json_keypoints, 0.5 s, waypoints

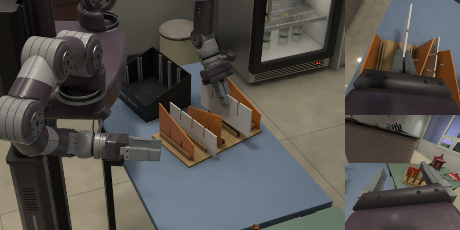R 257 -299 296, 100 -1 -7, 2 -91 41, 94. L 461 168 134, 37 -45 -81, -77 -64 0, 8. Base. Camera 336 -1413 1187, -3 82 -58, 100 3 0
{"right": {"points": [137.2, -298.2, 304.4, 255.5, -247.0, 272.3, 258.3, -350.7, 319.5]}, "left": {"points": [415.9, 221.6, 231.6, 449.7, 158.6, 134.2, 471.4, 176.4, 134.2]}, "base": [0.0, 0.0, 0.000]}

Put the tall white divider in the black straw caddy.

{"right": {"points": [136.6, -298.5, 304.3, 254.9, -247.3, 272.3, 257.7, -351.0, 319.5]}, "left": {"points": [416.2, 221.9, 332.5, 453.0, 161.0, 235.3, 468.5, 173.7, 235.3]}, "base": [-0.2, 0.1, 0.000]}
